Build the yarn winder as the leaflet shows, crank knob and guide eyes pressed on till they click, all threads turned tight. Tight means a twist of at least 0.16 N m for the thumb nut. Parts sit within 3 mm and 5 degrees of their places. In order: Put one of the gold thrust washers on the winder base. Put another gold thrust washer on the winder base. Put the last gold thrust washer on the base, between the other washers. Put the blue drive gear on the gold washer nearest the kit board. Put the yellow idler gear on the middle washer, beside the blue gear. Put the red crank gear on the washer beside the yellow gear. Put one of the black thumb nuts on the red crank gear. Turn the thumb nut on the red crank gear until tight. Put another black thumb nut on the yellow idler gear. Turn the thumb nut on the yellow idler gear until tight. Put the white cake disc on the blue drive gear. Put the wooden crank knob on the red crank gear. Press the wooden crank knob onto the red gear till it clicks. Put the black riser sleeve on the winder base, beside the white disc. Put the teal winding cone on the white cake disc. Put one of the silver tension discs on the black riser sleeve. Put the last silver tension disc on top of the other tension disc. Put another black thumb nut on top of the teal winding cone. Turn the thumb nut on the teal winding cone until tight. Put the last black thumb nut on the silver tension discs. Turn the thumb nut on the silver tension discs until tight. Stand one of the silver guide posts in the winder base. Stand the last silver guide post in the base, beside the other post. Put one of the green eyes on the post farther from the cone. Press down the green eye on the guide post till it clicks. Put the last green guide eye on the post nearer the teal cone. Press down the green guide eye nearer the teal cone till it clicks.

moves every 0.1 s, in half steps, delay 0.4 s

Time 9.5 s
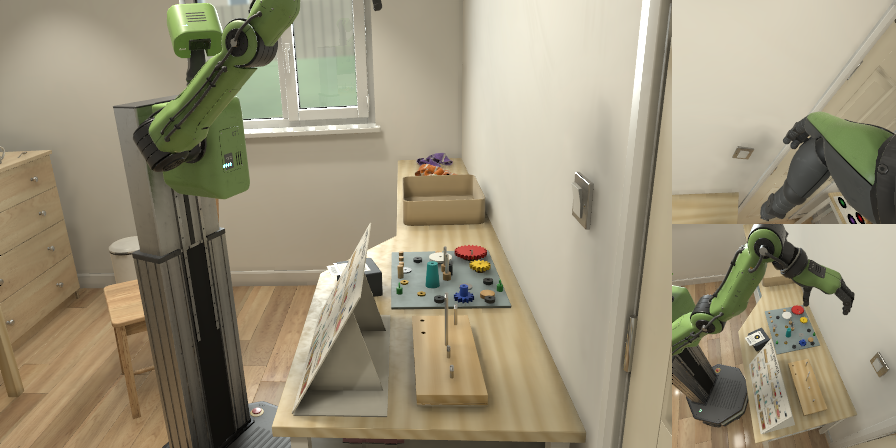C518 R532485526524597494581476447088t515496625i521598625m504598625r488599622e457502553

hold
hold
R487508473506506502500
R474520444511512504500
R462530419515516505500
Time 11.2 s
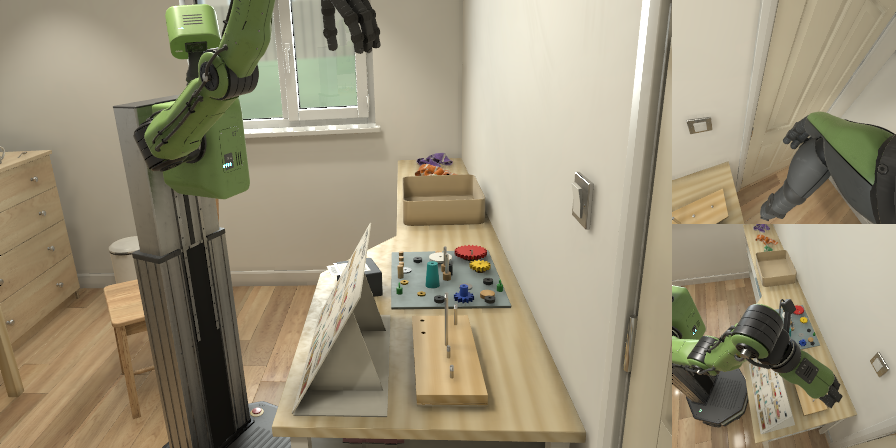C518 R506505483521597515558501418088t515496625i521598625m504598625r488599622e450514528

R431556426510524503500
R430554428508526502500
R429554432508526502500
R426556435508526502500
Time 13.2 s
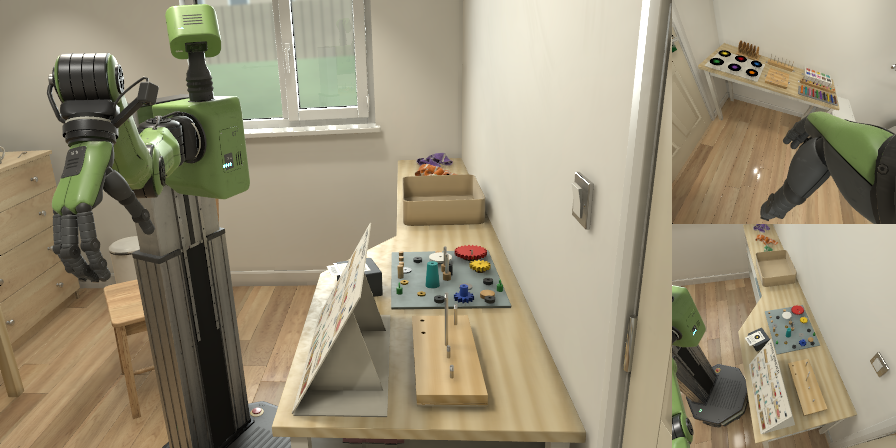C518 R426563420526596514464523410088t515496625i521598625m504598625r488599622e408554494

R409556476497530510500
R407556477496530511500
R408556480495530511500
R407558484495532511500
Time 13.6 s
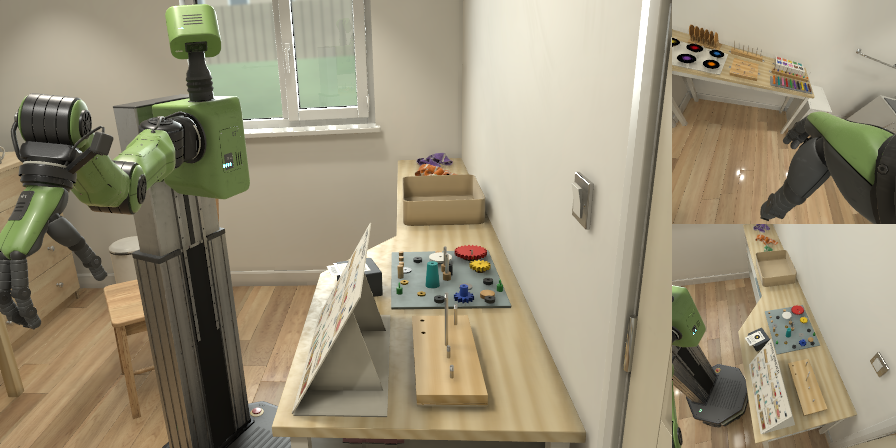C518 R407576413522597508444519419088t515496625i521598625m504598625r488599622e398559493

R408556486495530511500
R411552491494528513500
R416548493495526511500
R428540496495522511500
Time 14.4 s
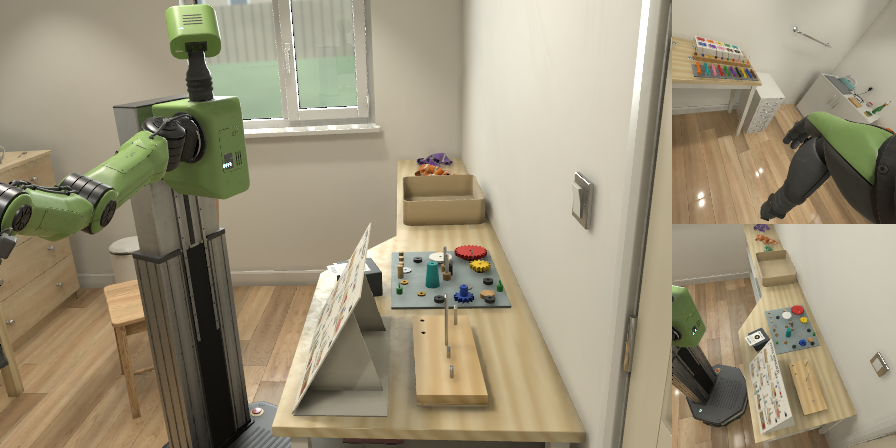C518 R370597406508600496415504447088t515496625i521598625m504598625r488599622e383565495

R494502500
hold
hold
hold
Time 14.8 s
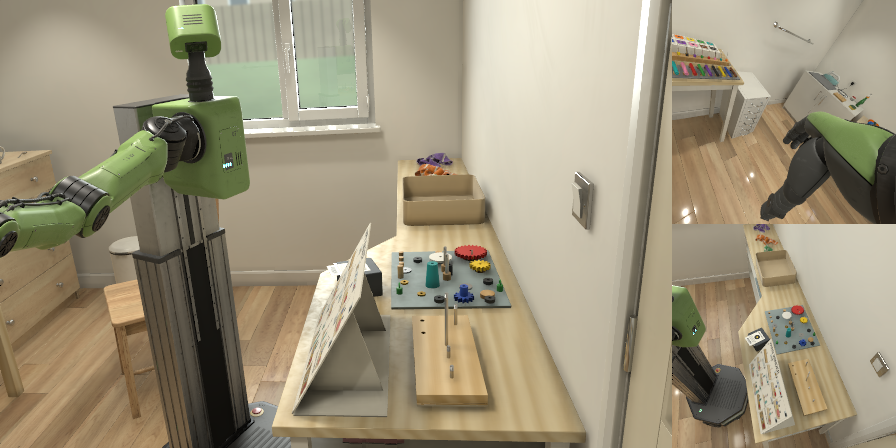C518 R363602406504600493411500455088t515496625i521598625m504598625r488599622e381567495

hold
B496500500
B485500500
B473500500
B471500500
B481500500
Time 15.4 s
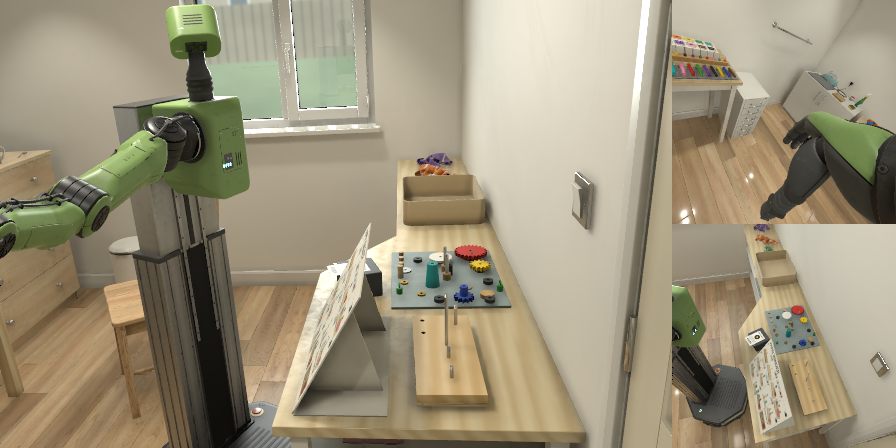C518 R362602406503600493411500455088t515496625i521598625m504598625r488599622e380567495

B493500502
B500500506
B501500512
B499500518
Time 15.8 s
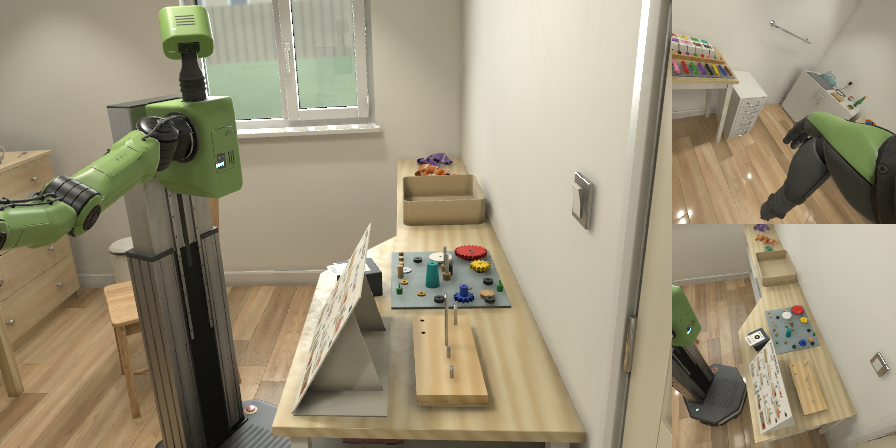C518 R353602412504600492411500455088t515496625i521598625m504598625r488599622e372567500

B497500523
R498496506 B497500528
B497500534
B497500540
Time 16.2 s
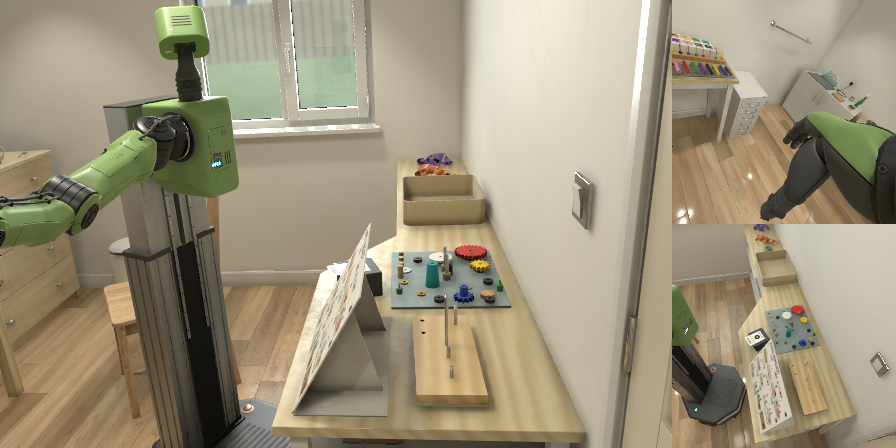C518 R358602410503600493412500453088t515496625i521598625m504598625r488599622e374567500

B496500545
R499498502 B496500549
R499498502 B495500554
B495500559
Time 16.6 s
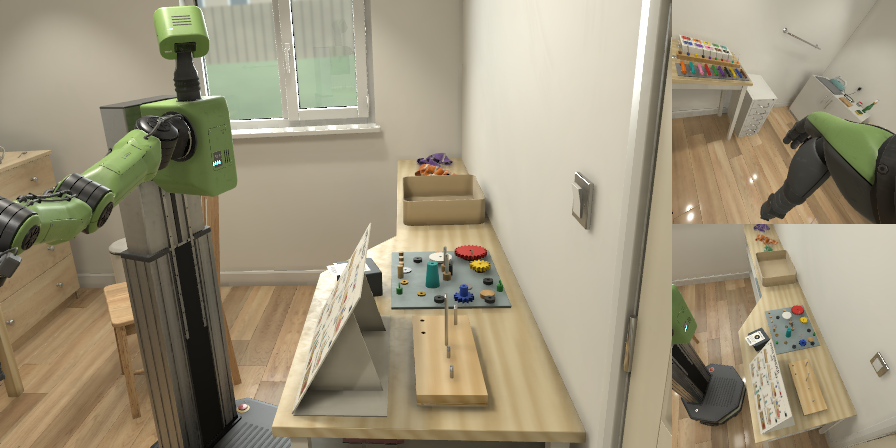C518 R373602410504600493415500447088t515496625i521598625m504598625r488599622e383567499

R504500500 B495500564
B495500567
B494500570
B493500574
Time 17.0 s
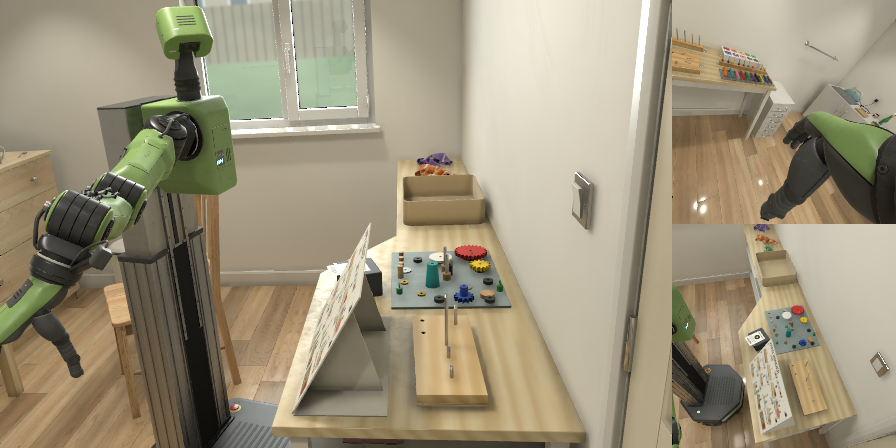C518 R402602410505600494423500436088t515496625i521598625m504598625r488599622e399567500

R500498500 B493500578
B493499582
B493499583
B492499586
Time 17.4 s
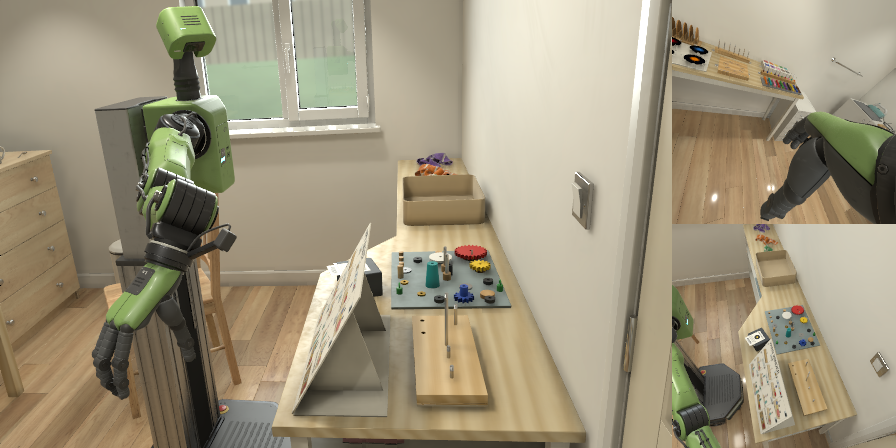C518 R441602416506600495437500423088t515496625i521598625m504598625r488599622e422567505

B492499587
R498498501 B492499590
B492499591
B492499592
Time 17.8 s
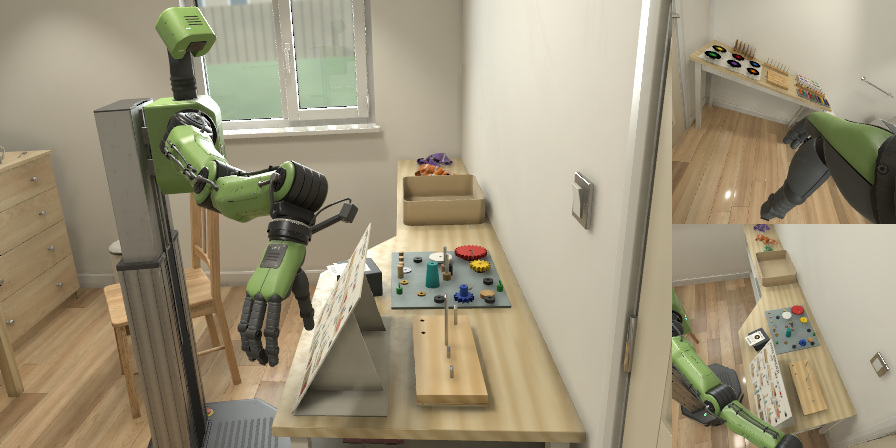C518 R491602437507600496459500409088t515496625i521598625m504598625r488599622e452567519

R501500502 B492499592
B493499592
B492499592
B492499591
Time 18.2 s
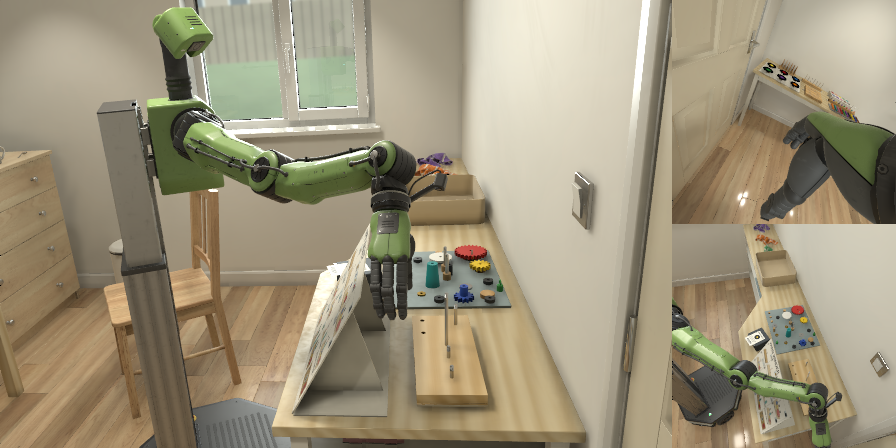C518 R533602469508600498483500401088t515496625i521598625m504598625r488599622e475567539

B492499590
B493499590
B493499587
B493499586
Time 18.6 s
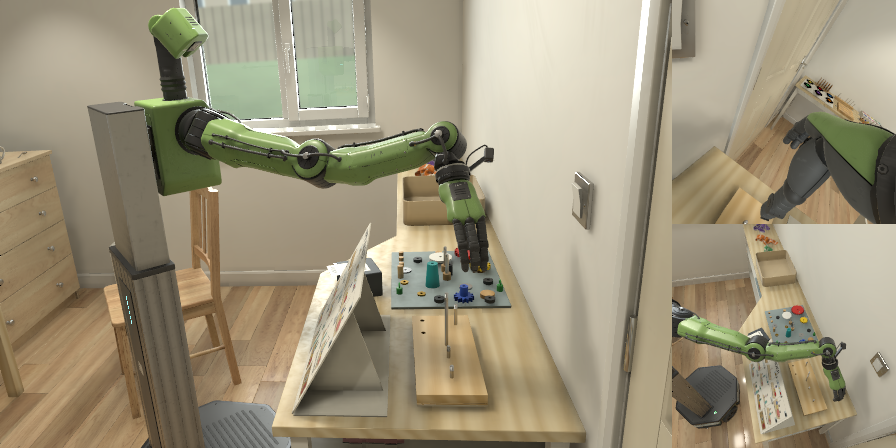C518 R564602507508600500506500400088t515496625i521598625m504598625r488599622e489567558

B493499584
B493499581
B493499577
B493499574
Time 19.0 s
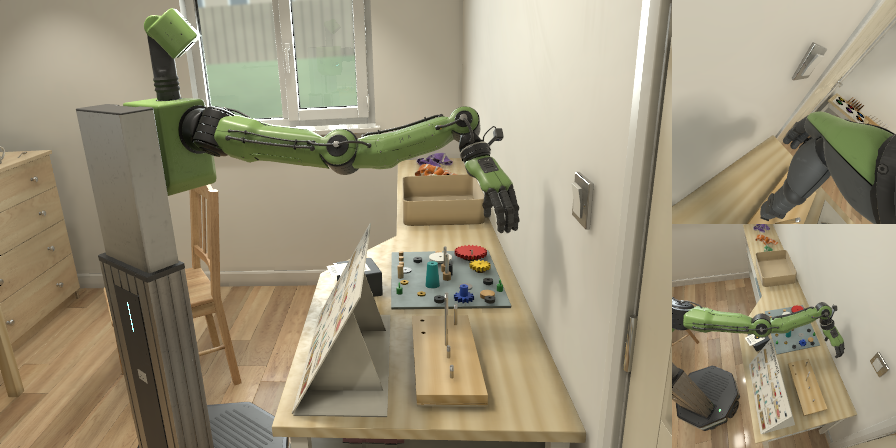C518 R586602555508600502531500405088t515496625i521598625m504598625r488599622e501567586

R501498498 B494499571
B495499568
B495499563
R500500500 B495499559
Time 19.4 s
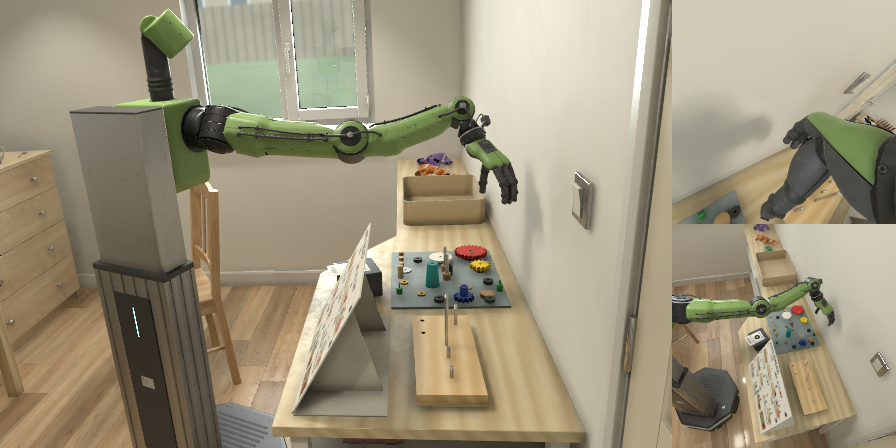C518 R595602603507600504552500415088t515496625i521598625m504598625r488599622e505567613

B495499554
B496499549
B497499544
B497499540
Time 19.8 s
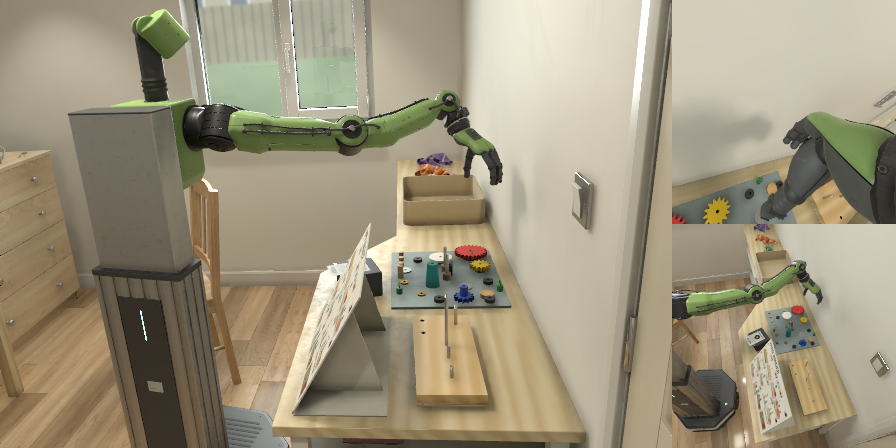C518 R594602644506600505568500427088t515496625i521598625m504598625r488599622e504567637

R501500498 B497499535
B497499530
B498499524
B499499518
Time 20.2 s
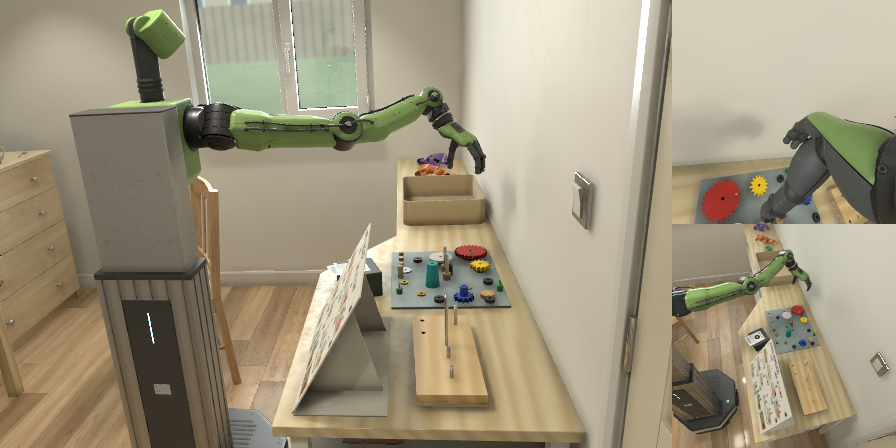C518 R589602673505600506578500437088t515496625i521598625m504598625r488599622e500567653

R500500497 B500499512
B500499507
B498499503
R500498500 B491499501
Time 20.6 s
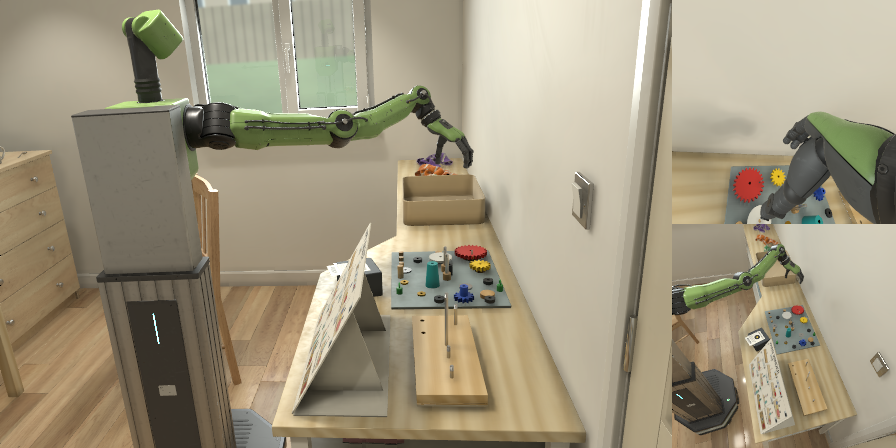C518 R583602690505600507583500444088t515496625i521598625m504598625r488599622e497567663

B480499501
B469500499
B459500495
B450500496
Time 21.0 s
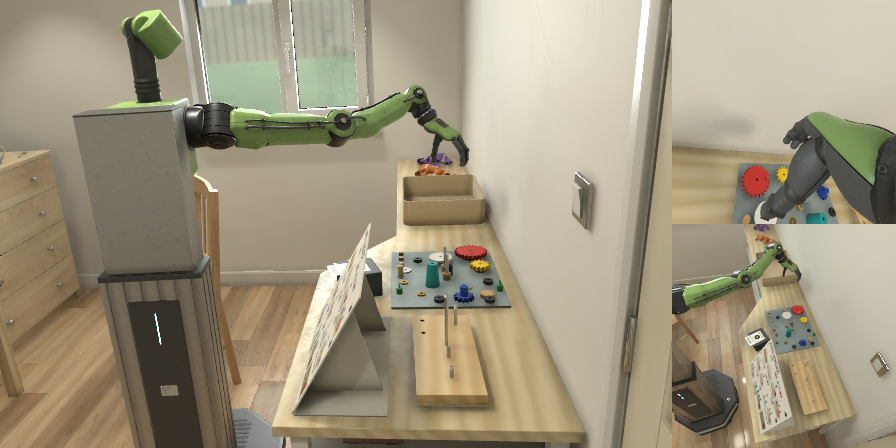C518 R581602695504600506584500446088t515496625i521598625m504598625r488599622e496567666

B442500498
B437501499
B432501499
B429501501
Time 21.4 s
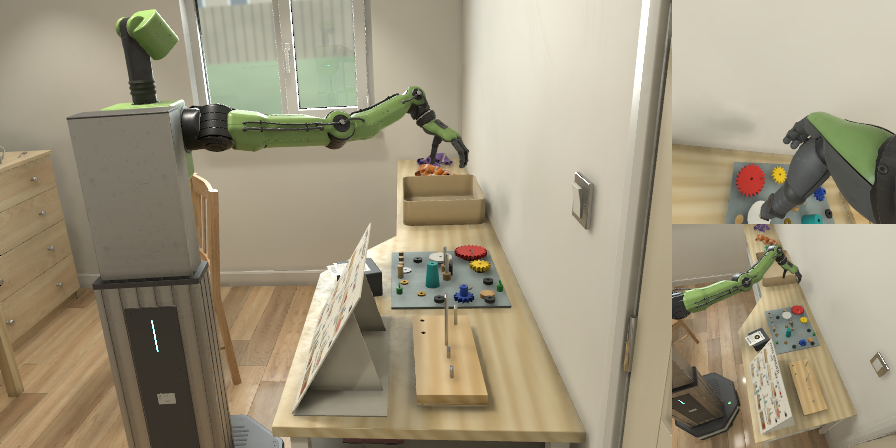C518 R580602688505600506585500448088t515496625i521598625m504598625r488599622e495567656

B428501503
B429501504
B431501505
B435501505
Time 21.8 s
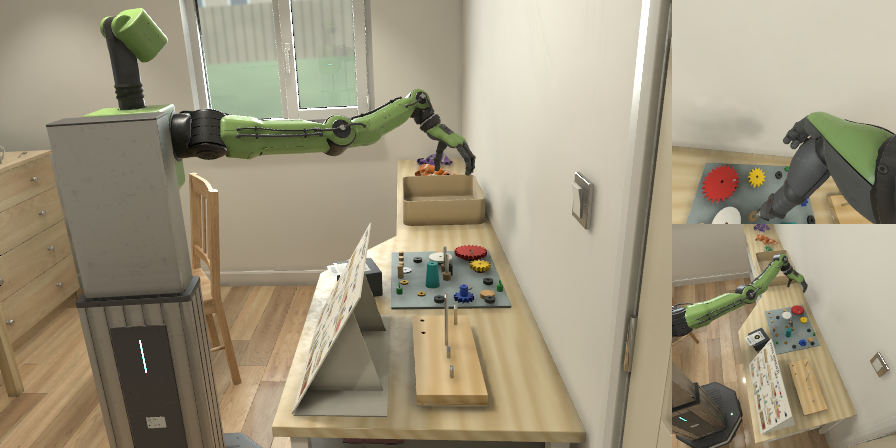C518 R580602664504600507586500448088t515496625i521598625m504598625r488599622e495567632

B440501506
B447501506
B455501506
B464501505
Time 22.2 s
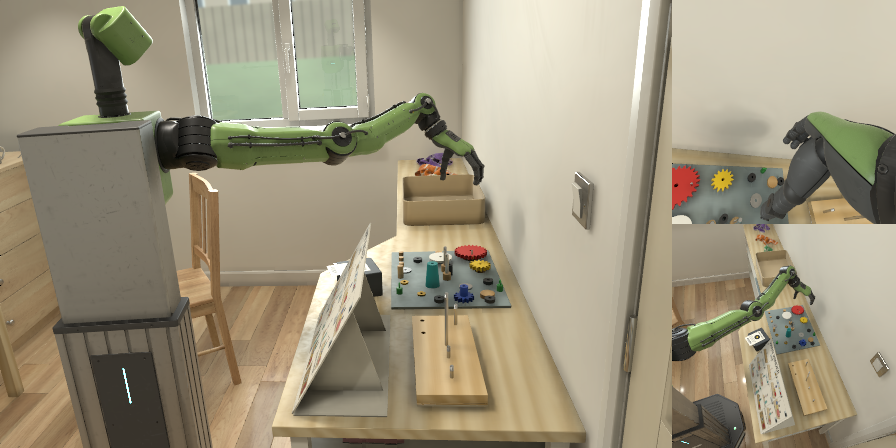C518 R580602636504600507586500449088t515496625i521598625m504598625r488599622e495567604

B475501504
B486501503
hold
hold
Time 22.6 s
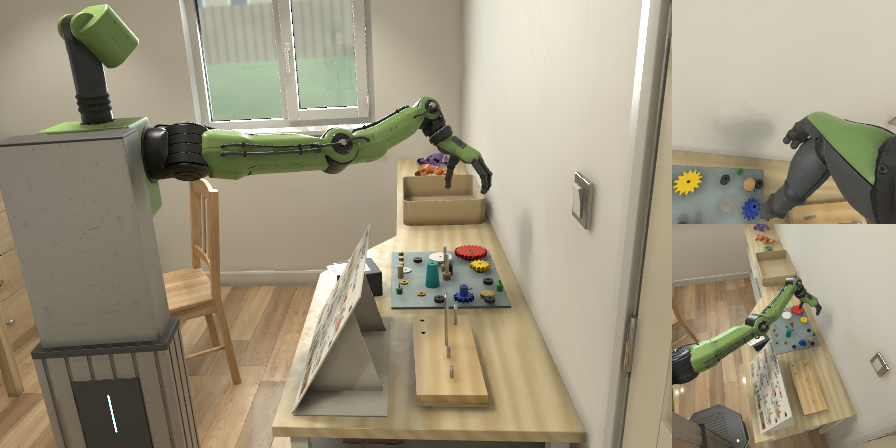C518 R580602615504600507587500450088t515496625i521598625m504598625r488599622e496567583

hold
hold
hold
hold
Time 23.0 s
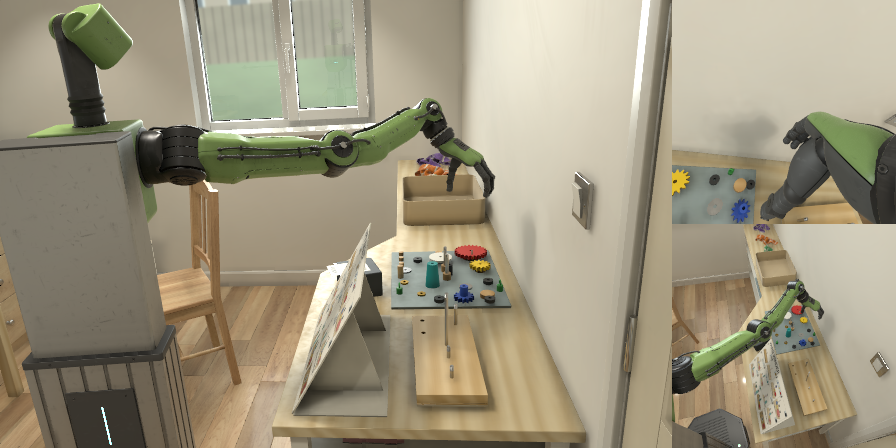C518 R580602610504600507587500451088t515496625i521598625m504598625r488599622e495567577

hold
hold
B500500500
Rt500498500i499502500m500489499r500493500
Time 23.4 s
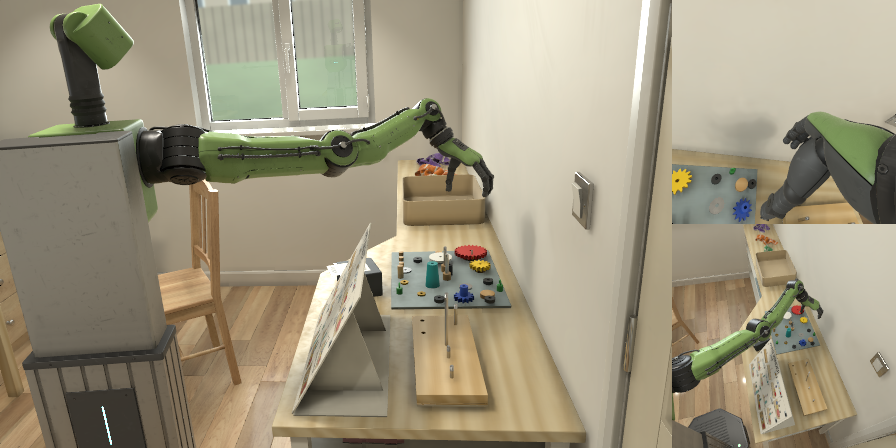C518 R580602611504600507587500451088t515496625i521598625m504598625r488599622e495567577

Rt500496500i497505500m500463486r500470495
Rt500494499i495506499m501449463r501448474
Rt500494499i495505499m502461457r502451450
Rr500474453
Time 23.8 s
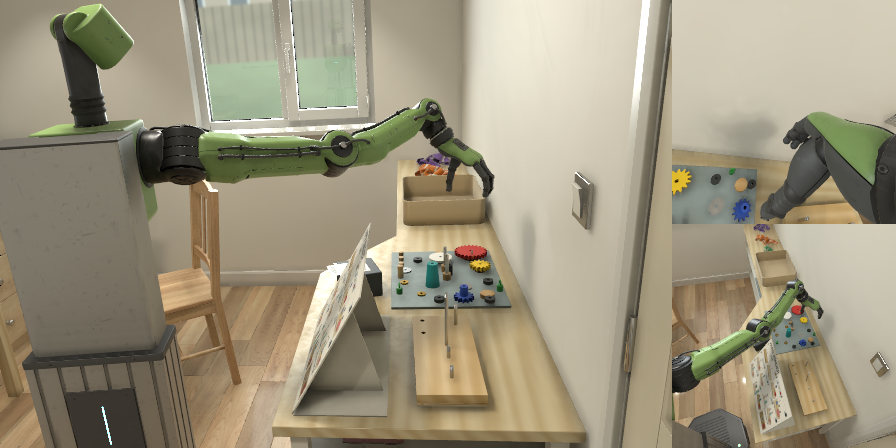C518 R580602611504600507587500451088t515496625i521598625m504598625r488599622e495567577

Ri499502499
Rm501499493
Rr501500497
Rm500500496
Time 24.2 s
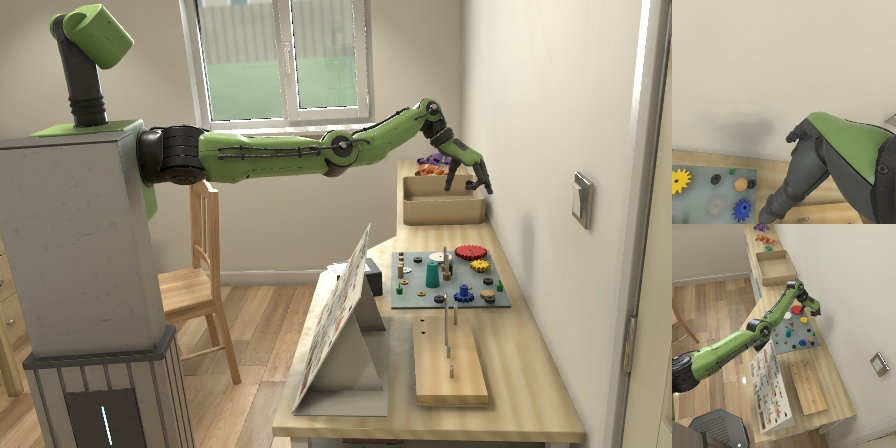C518 R580602611504600507587500451071t515490624i516604624m505547591r489546595e495567577

hold
hold
hold
hold
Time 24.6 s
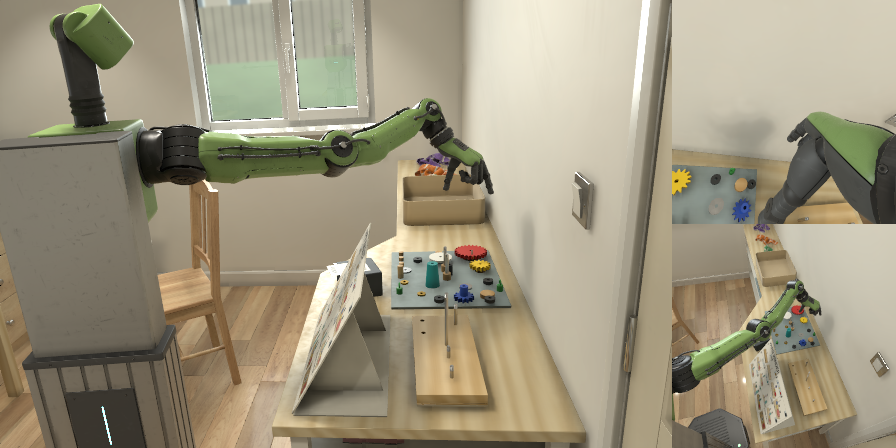C518 R580602611504600507587500451072t515488623i515606623m506543576r490540567e495567577

R492520506502506499500t500511502i500489502
R486540514502514496500t500516501i500482498
R480558519502520496500t500516497i500484496
R477564519503522495500t500512492i500487487
R472574520503522495500t501513483i501488485
R468578518504524492500i501489489
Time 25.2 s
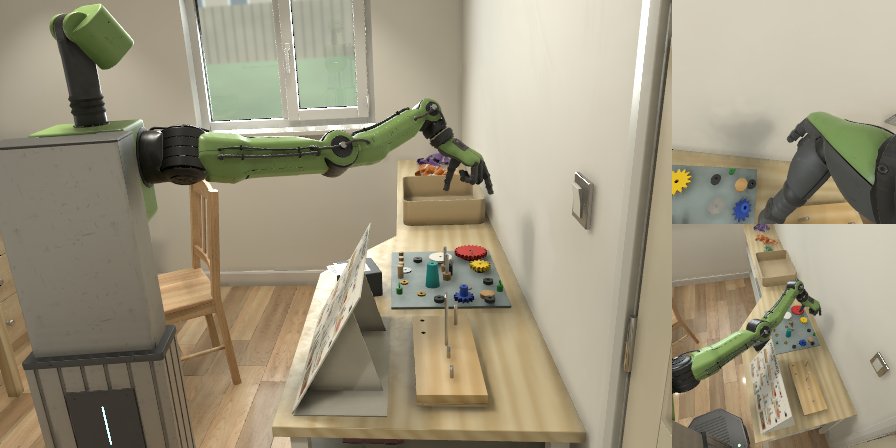C518 R579604611505600507586500448063t515493624i515599625m506543575r490540566e495569578

R464580516504524492500t501511490i501491495
R463580515506524492500t499503499i500499500m500500499
R460580512506524492500t501514496i502489495m500500497r500500498
R459582510508524491500t500504500i500498500m500501500r499500500
